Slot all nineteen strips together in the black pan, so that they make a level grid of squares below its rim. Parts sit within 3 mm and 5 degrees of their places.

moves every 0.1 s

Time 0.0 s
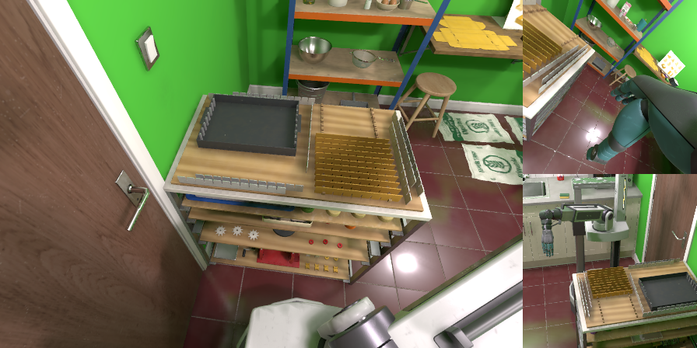C554 R667620337500600500517500599093t515490622i521603619m504605623r487605619l472601598e645579299 E510553

R500500501
hold
Ri501500500r500493502l500498501
Ri502500500m501500500r500464501l501481507
Rm502500500r501442485l504457503
Rm502500500r503439464l509440482
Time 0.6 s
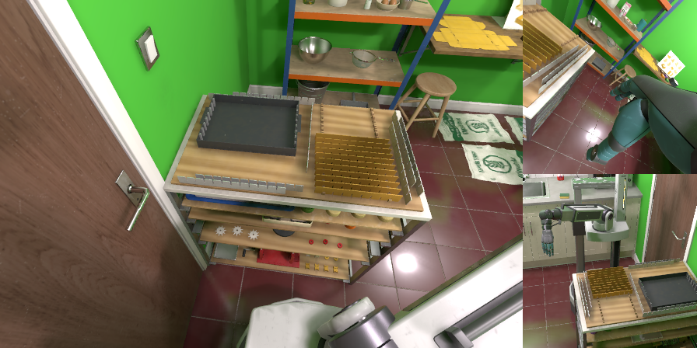C554 R667620337500600500517500599093t515490622i523603619m505605623r487571621l473582605e645579299 E510553

Ri501500500r504461462l509451468
Rr503484472l507474470
Rr501497489l503492483
Rr500499495l502498496
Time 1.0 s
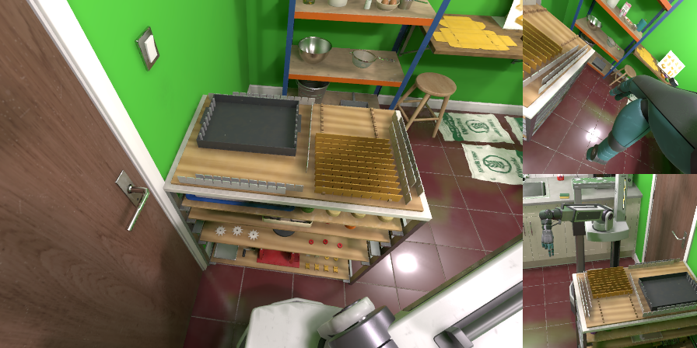C554 R667620337500600500517500599093t515490622i524603619m506605623r491532581l481533573e645579299 E510553

R500498502r500499497l501499498
R500491502r500499497e499490501
R500482501e500482500
R500475501e501475499
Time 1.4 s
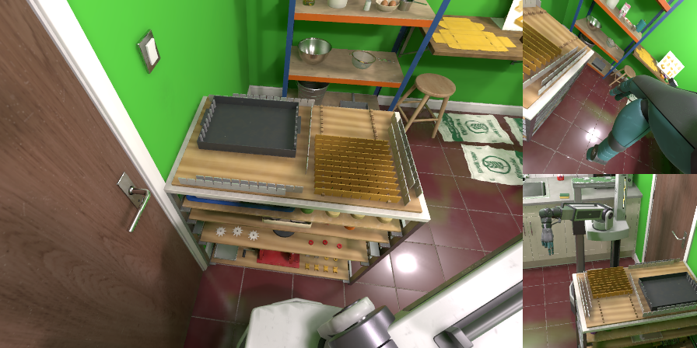C553 R665615340500600500518500598093t515490622i524603619m506605623r491532579l482532571e643574302 E510553

R500474501e500474500
R500475501e500475500
R500478501e500477500
R500481501e500480500
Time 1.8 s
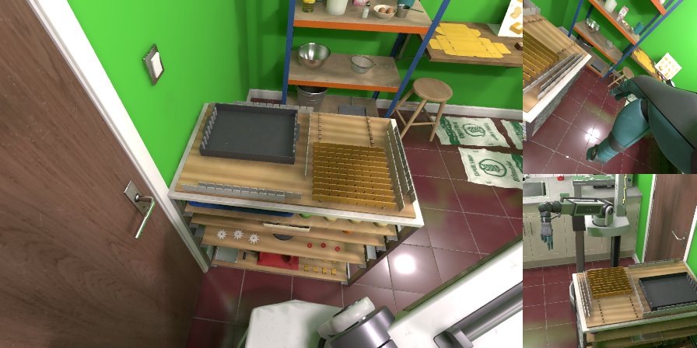C553 R667615339500600500519500598093t515490622i524603619m506605623r491532579l482532571e645574300 E510553

R500488502e499486500
hold
hold
hold
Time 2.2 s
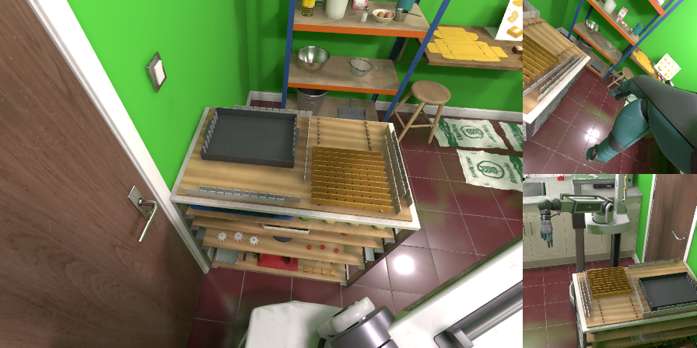C553 R666615338500600500518500598093t515490622i524603619m506605623r491532579l482532571e644574299 E510553

R500499501
hold
R495501503t500503500i500498501m500497500
R485504507t500507500i500495502m500493500
R472508512t500510500i500492503m500490500
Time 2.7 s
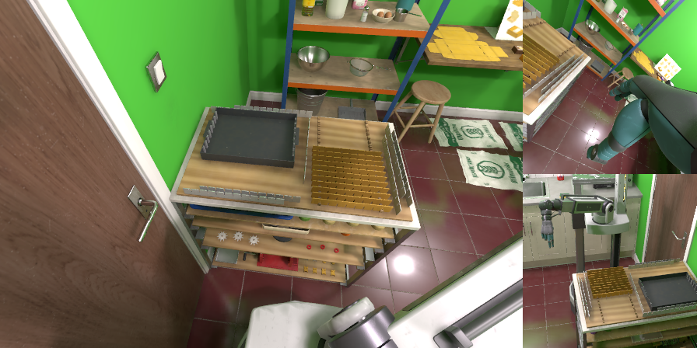C553 R664615339500600500518500598093t515493622i524601620m506602623r491532579l482532571e641574300 E510553

R460511517t500511500i500490503m500489500
R452513520500499500500t500511500i500489502m500489500
R448514521t500511500i500489501m500489500
R451515524t500510500i500489501m500489500
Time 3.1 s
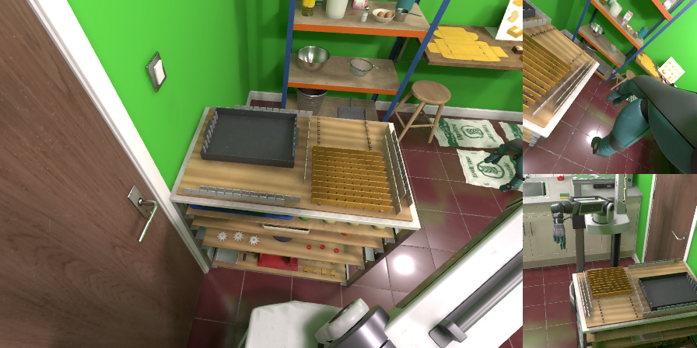C553 R645620346500600500518500598067t515507622i524588623m506588623r491532579l482532571e624579305 E510553

R456515529t500508500i500490500m500489500
R461515534t500506500i500489500m500489500
R463515539500499500500t500505500i500490500m500489500
R467513537t500506500i500490500m500489500
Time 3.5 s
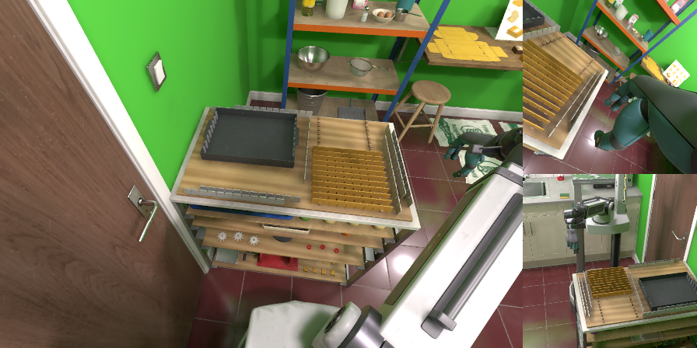C553 R628627360501600500517500599044t515515622i524575623m506574623r491532579l482532571e610584315 E510553

R472510530t500507500i500490500m500489500
R477508523t500508500i500491500m500494500
R478507521t500508500m500494500
R478507520t500509500i500495500
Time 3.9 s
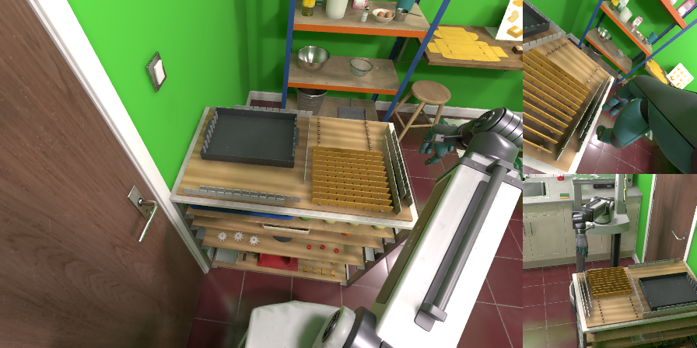C553 R617630370501600500517500599025t515524622i524564623m506564623r491532579l482532571e601587323 E510553

R477507520
R476508519500499501500t500505500
R475508519t500501500m500499500
R474508518t500507498i499497500m500496499r500499498l501500499
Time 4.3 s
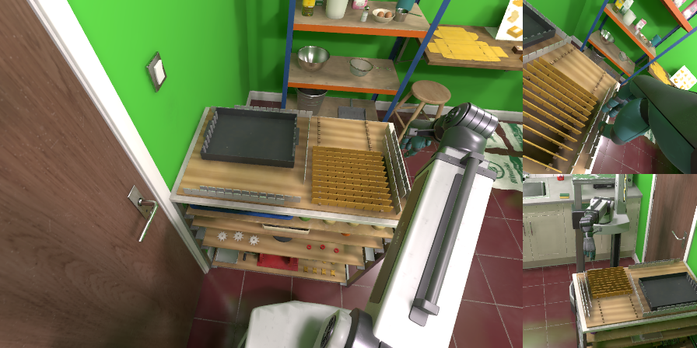C553 R607634378500600500516500599016t515530622i524561623m506562623r491532579l482532571e594590329 E510553

R473507517t500502500i499500500m500499500r500500499l500501500
R472507516t500503500i500501500
R472507516m500502500
R472508515
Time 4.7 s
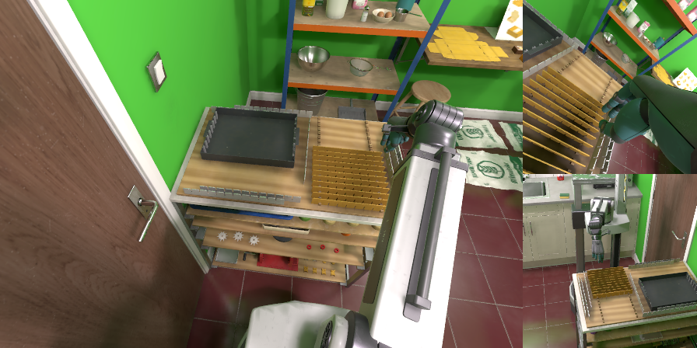C553 R595637385500600500516500599012t515534622i523561623m506560623r491532578l481532571e584592335 E510553

R471508514l501500500
R470507513500499500500
R470507513
R470507512
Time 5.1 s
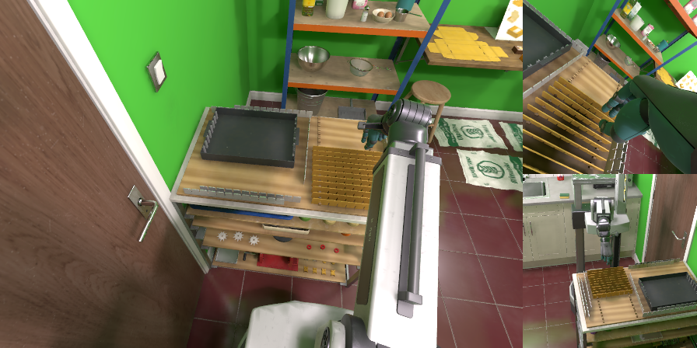C553 R582640390500600500515500599012t515534622i524561623m506561623r491532578l482532570e574595339 E510553

R470508510
R470508509
R470507509
R470507508
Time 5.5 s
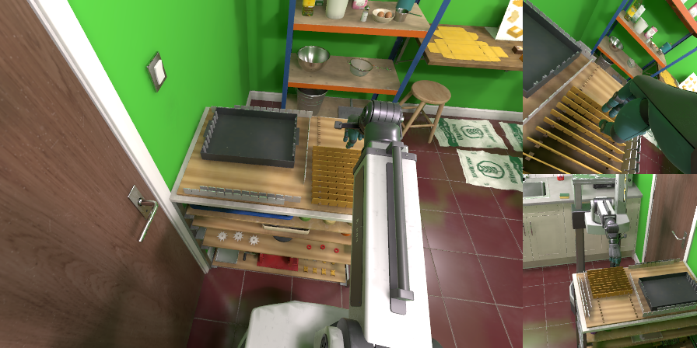C553 R569643394500600500515500599012t515534622i524561623m506561623r491532578l482532570e564597342 E510553

R470508506
R470508505
R471507505
R471507504
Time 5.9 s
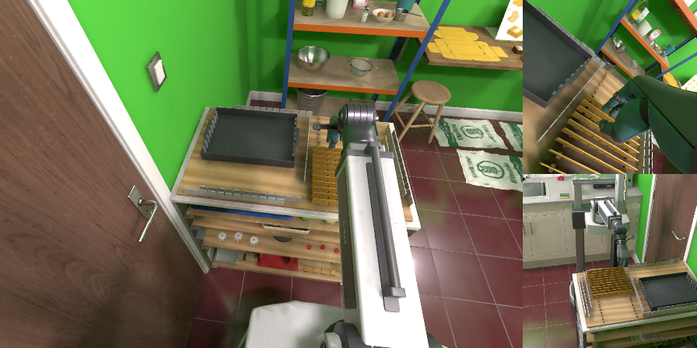C553 R556646396500600500515500599012t515534622i524561623m506561623r491532578l482532570e554600344 E510553

R471507503500499500500
R472507502
R472507501
R468509500
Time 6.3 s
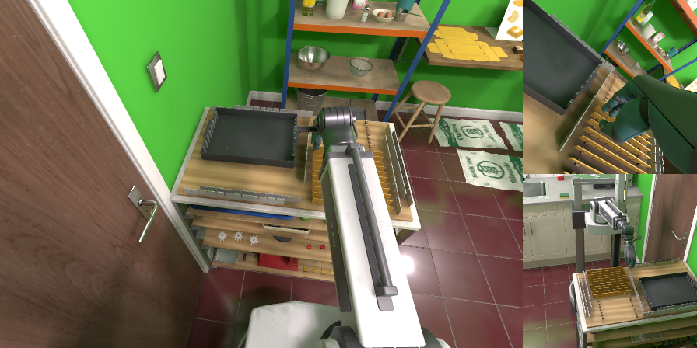C553 R544649397501600500515500599012t515534622i524561623m506561623r491532578l482532570e544602344 E510553

R459512499
R452514498500499501500
R451515497
R451514501
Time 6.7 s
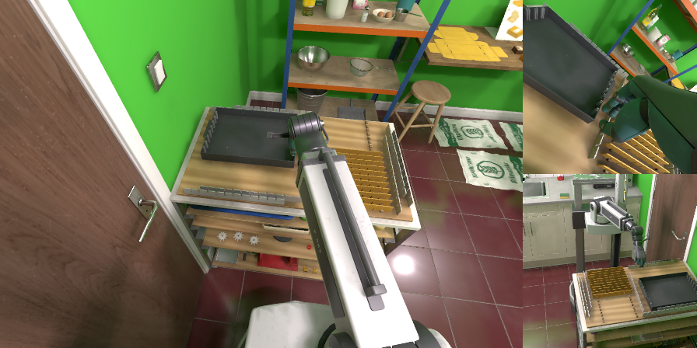C553 R525654396500600500514500599012t515534622i524561623m506561623r491532578l482532570e529606343 E510553

R451515510
R450515518500499500500
R449515522
R450514521
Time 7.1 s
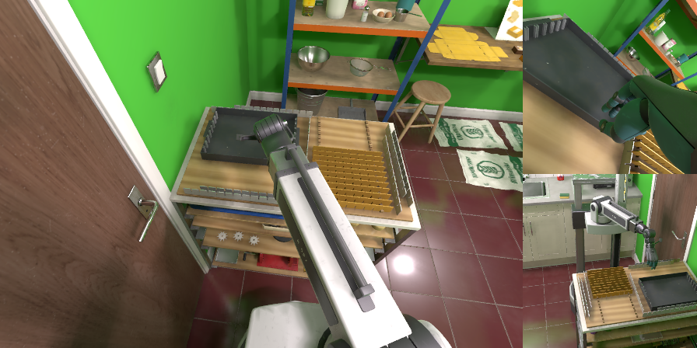C553 R504661402501600500513500599012t515534622i524561623m506561623r491532578l482532570e512611350 E510553

R453513520
R462514516500499501500
R477516510
R490514505
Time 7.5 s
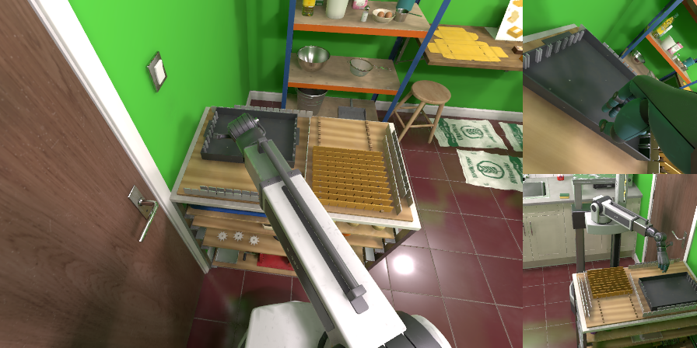C553 R487667408501600500512500599012t515534622i524561623m506561623r491532578l482532570e498616357 E510553

R498508502
hold
hold
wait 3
R502499501
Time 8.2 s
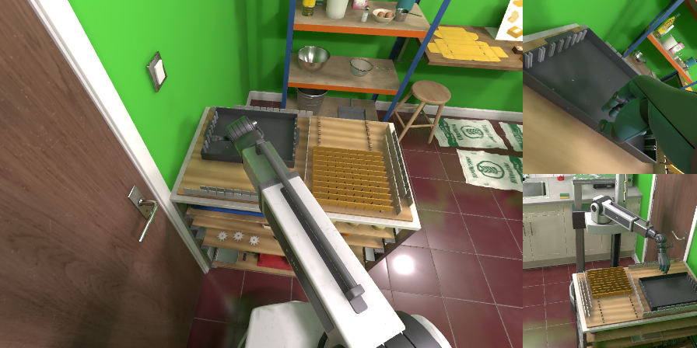C553 R487669409500600500512500599012t515534622i524561623m506561623r491532578l482532570e497618358 E510553

hold
hold
hold
R501509500
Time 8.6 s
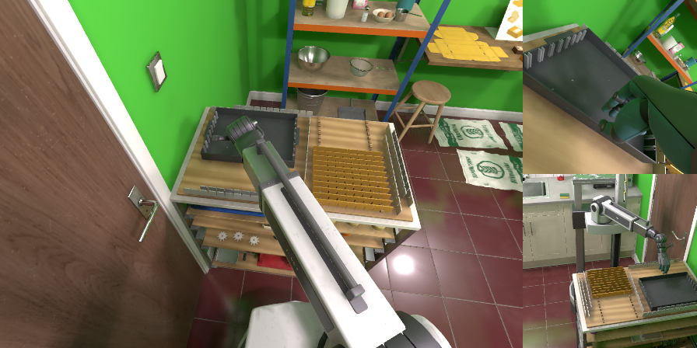C553 R487669409500600500512500599012t515534622i524561623m506561623r491532578l482532570e498618358 E510553

R501518499
R501522498
R501520497
R500511497
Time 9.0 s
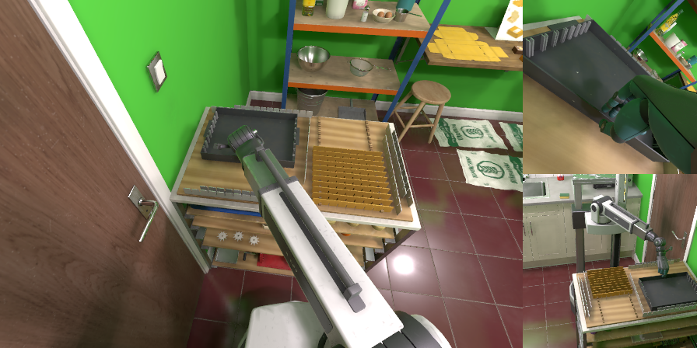C553 R487678407500600500512500599012t515534622i524561623m506561623r491532578l482532570e498625357 E510553

R500503496
R501499496
R501498496
R500498496i500499500
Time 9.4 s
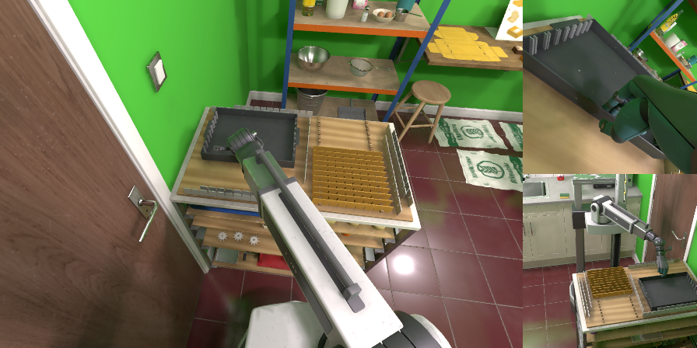C553 R486677406500600500512500599014t515534622i524563623m506563623r491532578l482532570e497625355 E510553

R500499495
R500499494m500497500
R500499494i500496499m500496499
R500499493i499495499m500494498
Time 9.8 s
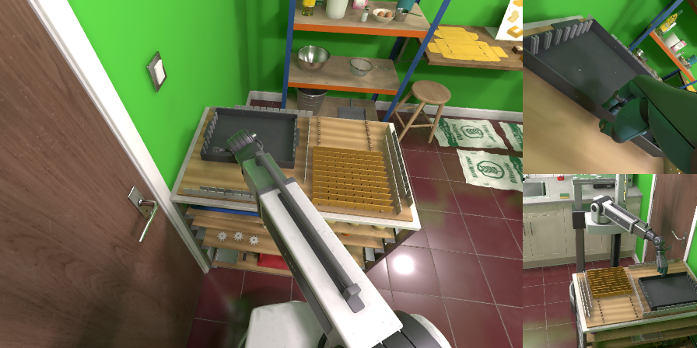C553 R486677404500600500512500599016t515534622i525566623m506566624r491532578l482532570e497625353 E510553

R499500492i499493499
R499500492i499492499m500492497
R500499492i499490498m500490497
R500499492i498490498
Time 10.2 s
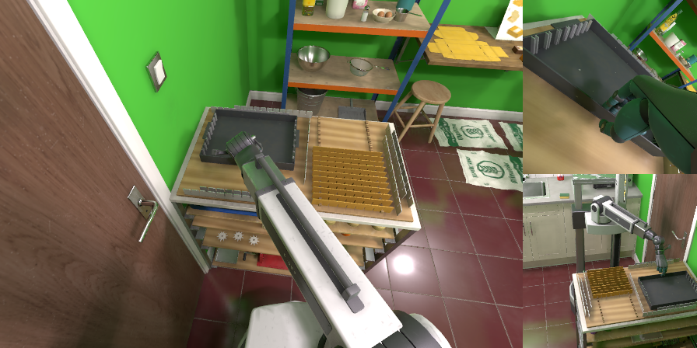C553 R486677401500600500512500599017t515534622i525566623m507566624r491532578l482532570e497625351 E510553

R499499492i498489498m499489496
R499499491i498489498m499488496
R500499491i498488497m499488495
R500499491m499488495
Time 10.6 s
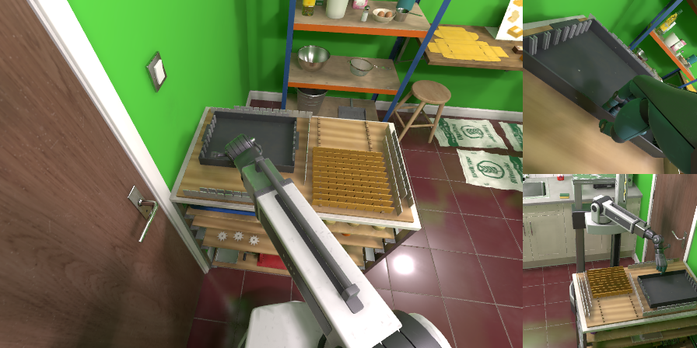C553 R486677399500600500512500599014t515534622i524563623m507563624r491532578l482532570e497625348 E510553

R500499492i498489497
R500498492
R500498492m500490496
R499498492
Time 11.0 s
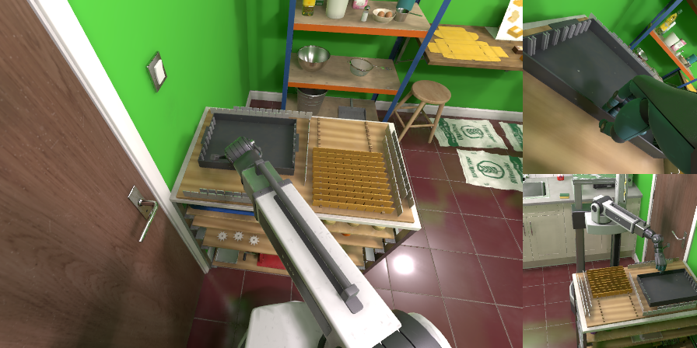C553 R485677396500600500512500599012t515534622i523561622m507561623r491532578l482532570e497625346 E510553

R499498492
Rm499491496
hold
R501500499
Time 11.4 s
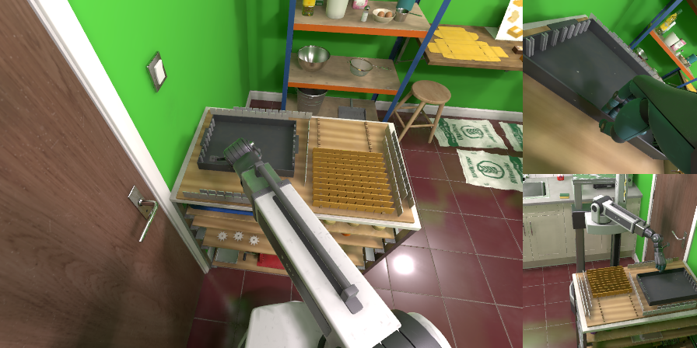C553 R485677395500600500512500599008t515534622i523557622m506558622r491532578l482532570e497625345 E510553

R501500501i499495499m499494497
R501493502i500497499m500496498
R501485502i500499499m500499499
R501480501i501502501m500502501
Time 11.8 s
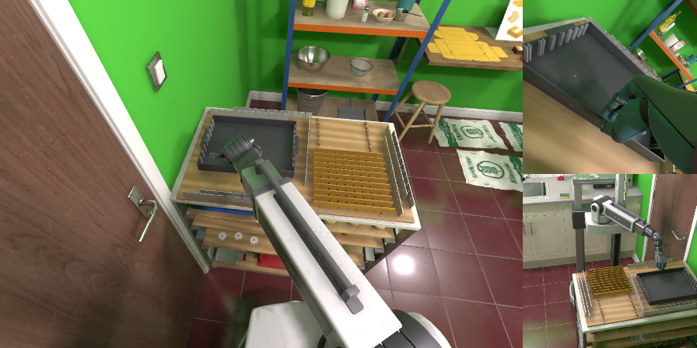C553 R485673396500600500512500599004t515535622i523554621m506554620r491532578l482532570e497622346 E510553

R501481501i501506502m500506503
R501487501i501506502m500506503
Ri500504501m500505502
hold
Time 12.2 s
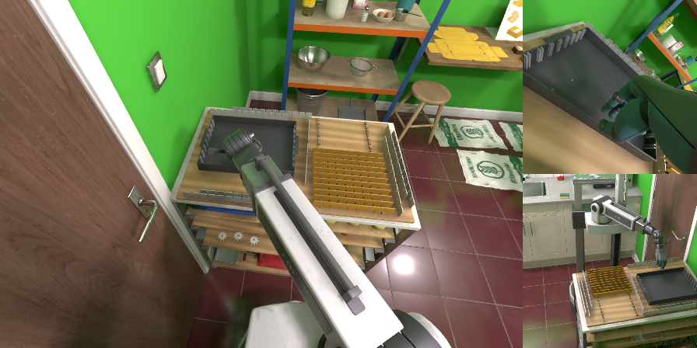C553 R485669396500600500512500599011t515535622i523560622m506560623r491532578l482532570e497618346 E510553

Ri500501500
R501499501t500502500i500499500m500498500
R501495501t500505499
R501490501t501511496i500495499m500495498r500499497l501500498
R501489500t500501500i500499500m500499500r500499500l500500501
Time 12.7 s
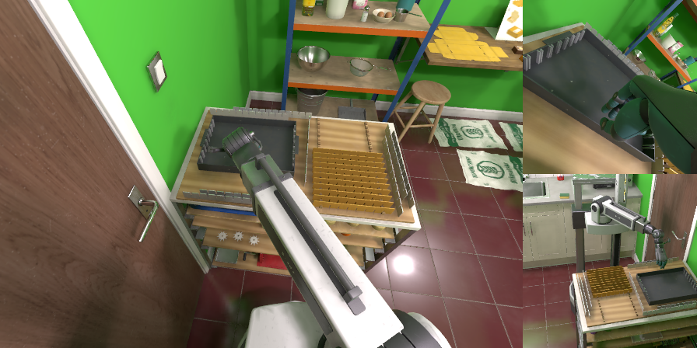C553 R485667396500600500512500599004t516539621i523559622m506558623r491532578l482532570e497617346 E510553

R501491500t499497501l500500501
R501495501r500500501
R501498501
hold
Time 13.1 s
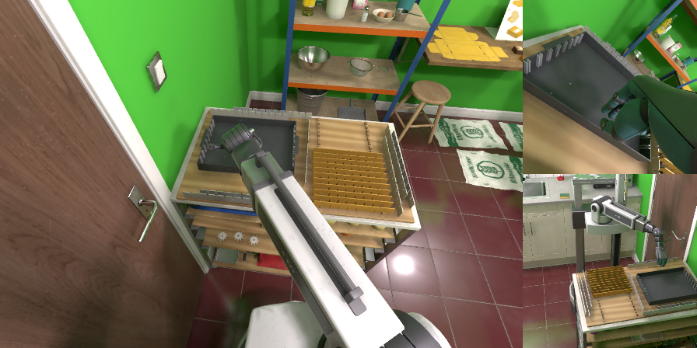C553 R485665396500600500512500599007t515537622i523559622m506558623r491531579l482532570e497615346 E510553

hold
B503497500
B511489500
B523478500
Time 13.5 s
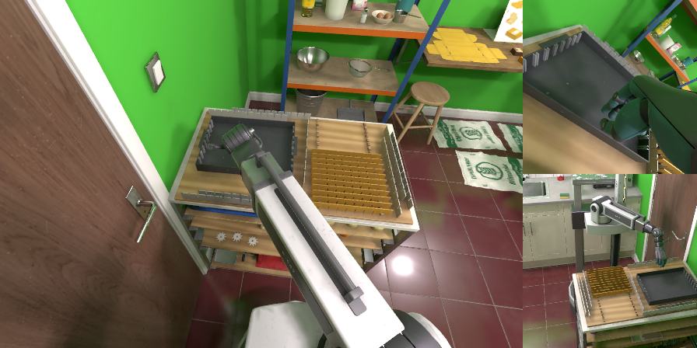C553 R487664397501600500512500599007t515537622i523559622m506558623r491531579l482532570e498614347 E510553

B533468500
B538463500
B538463500
B533468500
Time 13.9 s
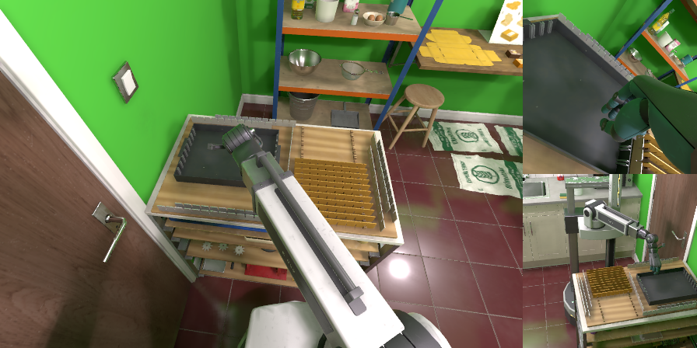C554 R484671396500600500513500599007t515537622i523559622m506558623r491531579l482532570e493621345 E510553

B524476500
B512488500
hold
hold
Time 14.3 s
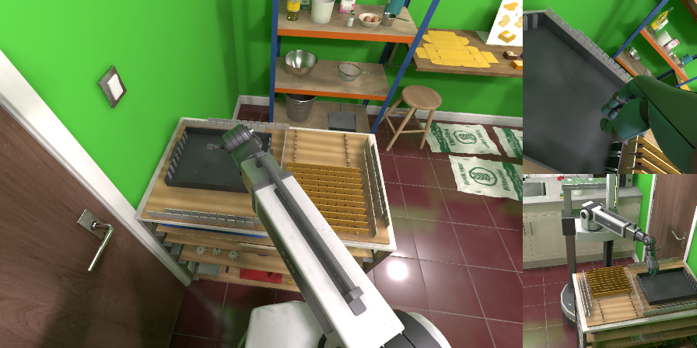C553 R479675393500600500514500599007t515537622i523559622m506558623r491531579l482532570e490624342 E510553

hold
hold
hold
hold
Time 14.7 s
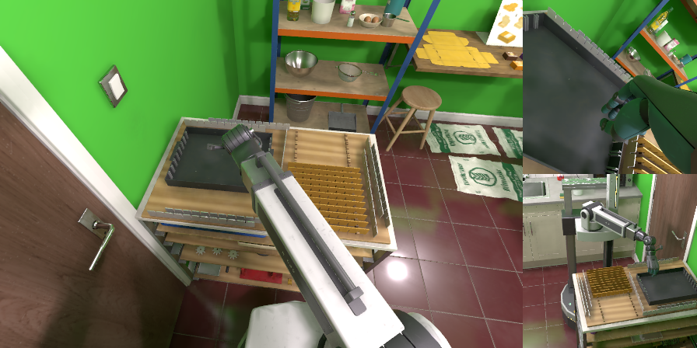C553 R480674393500600500514500599007t515537622i523559622m506558623r491531579l482532570e491624343 E510553

hold
R497500511501500500500
R492500524503500500500
R486501538505500500500
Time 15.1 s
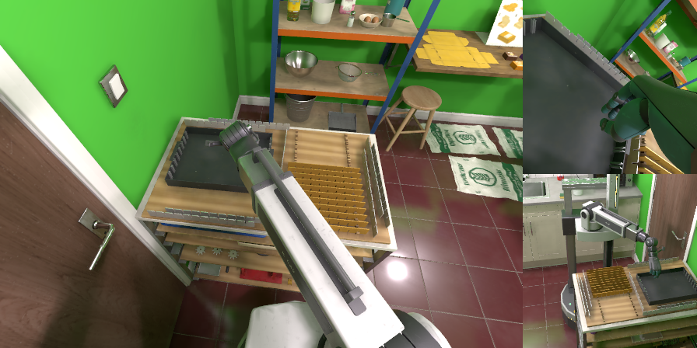C553 R478674400500600502514498599007t515537622i523559622m506558623r491531579l482532570e490625347 E510553

R482501547506500499500
R480501552506500499500
R479500553507500499500
R479500553507500500500
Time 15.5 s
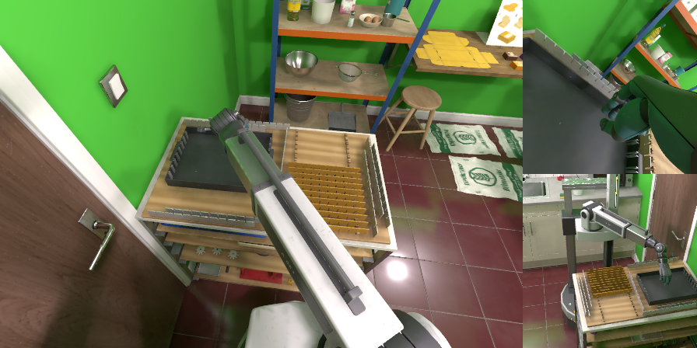C553 R469675421502599511514489598007t515537622i523559622m506558623r491531579l482532570e481627363 E510553

R479501553508500500500
R480501554508500500500
R480501553508500499500
R480503551507500499500
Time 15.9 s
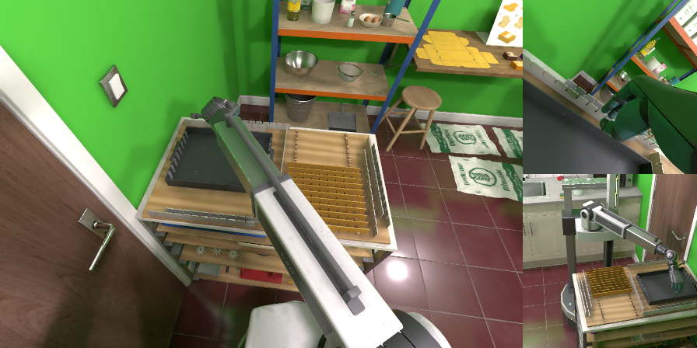C553 R461675444504598521514479597007t515537622i523559622m506558623r491531579l482532570e472630381 E510553

R482507546506500500500
R489513531505499500500
R496517515
R500512504
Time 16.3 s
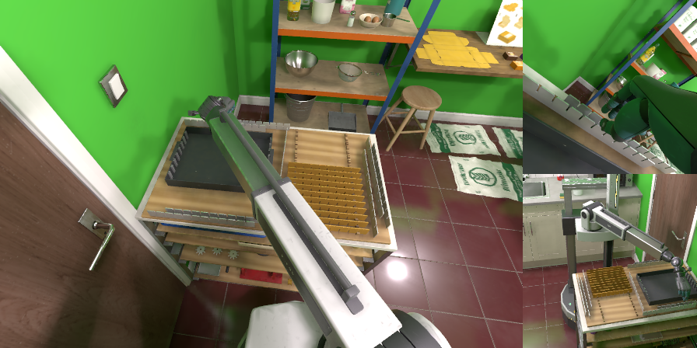C553 R457680455504597526513474596007t515537622i523559622m506558623r491531579l482532570e466637392 E510553

R501505501
hold
hold
R505489500t500498500i500502500m500502500
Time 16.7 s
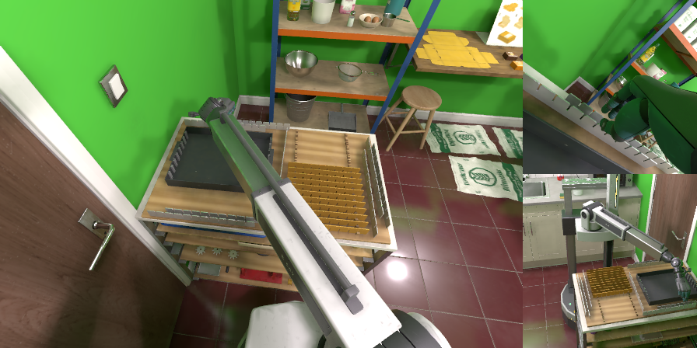C553 R457681455504597526513474596007t515537622i523559622m506558623r491531579l482532570e466638392 E510553

R512480500498500501500m500503500
R529482501495501501500t500498500
R545490502493501501500i500501500
R556496502492500501500
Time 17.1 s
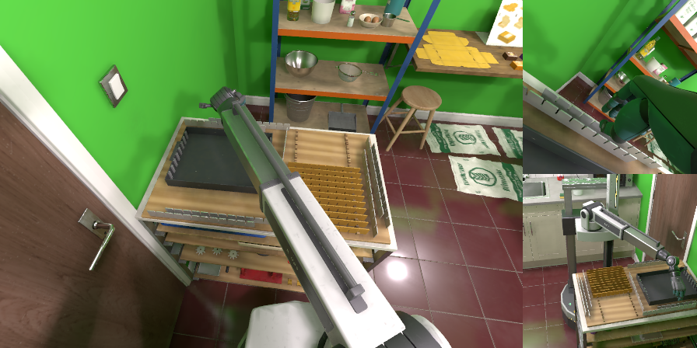C553 R470675455503598519514481597012t515534622i523560622m506561623r491531579l482532570e476631394 E510553

R559498502491500501500
R559499502491500501500
R558500502491500501500
R555504501491500501500
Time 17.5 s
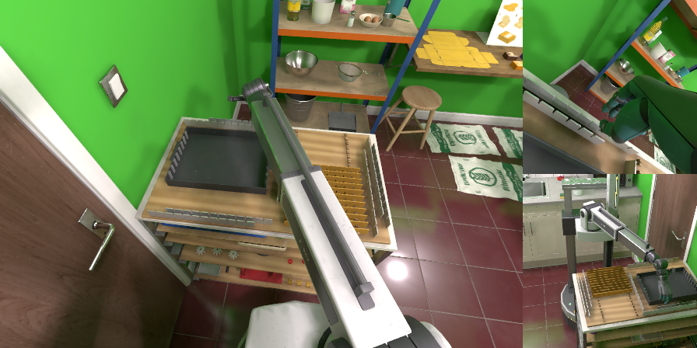C553 R494675455501600506514494599012t515534622i523561622m506561623r491531579l482532570e497627398 E510553

R548509502492500501500
R531515501495500500500
R515518501
R505513500
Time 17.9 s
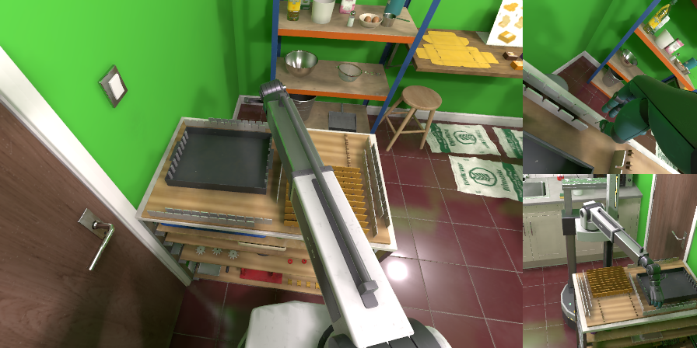C553 R505681454500600500514500599012t515534622i523561622m506561623r491531579l482532570e509630402 E510553

hold
hold
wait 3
R500500500
hold
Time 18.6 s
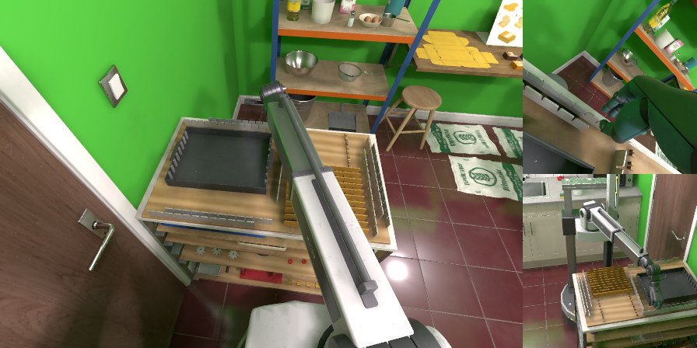C553 R505682454500600500514500599012t515534622i523561622m506561623r491531579l482532570e510631401 E510553

hold
hold
R501505500
R501511501
R502514501
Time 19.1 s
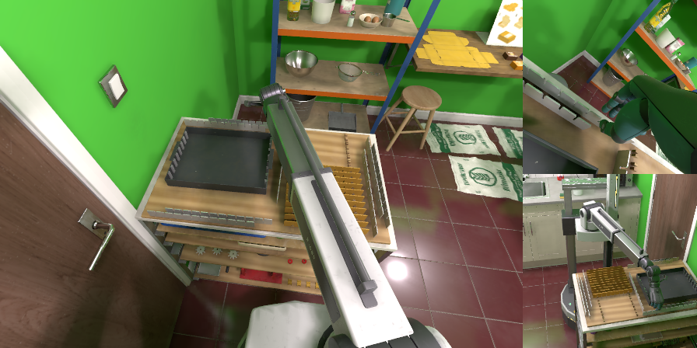C553 R505685455500600500514500599012t515534622i523561622m506561623r491531579l482532570e509633402 E510553

R502513501
R501510501
R501508500
R501505500
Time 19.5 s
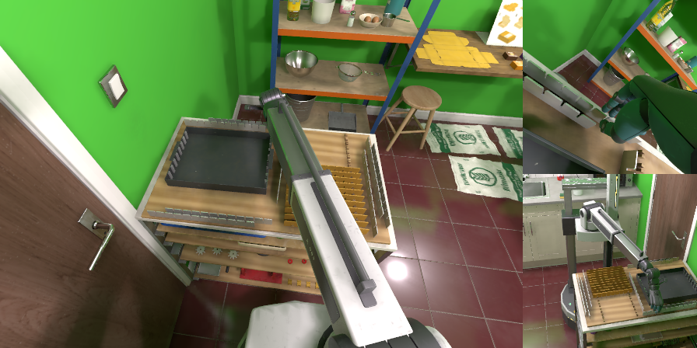C553 R505689455500600500514500599012t515534622i523561622m506561623r491531579l482532570e510637402 E510553

hold
R501500500
Rt500504500i500497499m500497500
Rt500505500i500496499m500495500
Rt500505500i500497499
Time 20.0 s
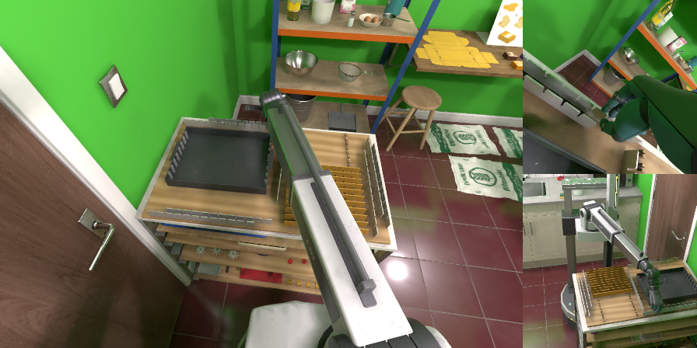C553 R505689455500600500514500599007t515537622i523558622m506559623r491531579l482532570e510637402 E510553

Rt500505500i500501500m500495500
Rt500504500m500495500
Rt500504500m500495500
Rt501503498i500504501m500498499r500500499l501500500
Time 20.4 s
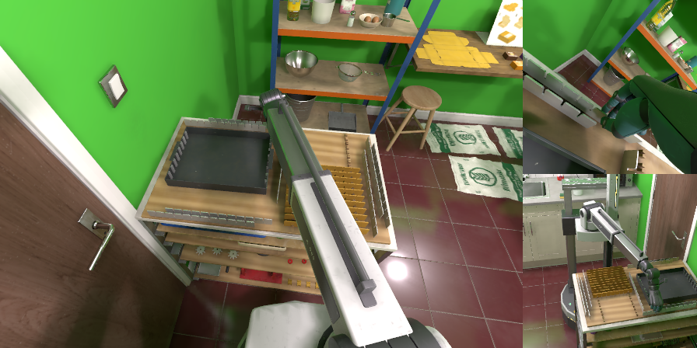C553 R505689455500600500514500599002t515540623i523559622m506555624r491531579l482532570e510637402 E510553

Rt501504498r500499496l501500497
Rt501506498i500501501m500497498l501499496
Ri500499500m500496498r500499496l501499496
Rt500504499r500499496l501500497
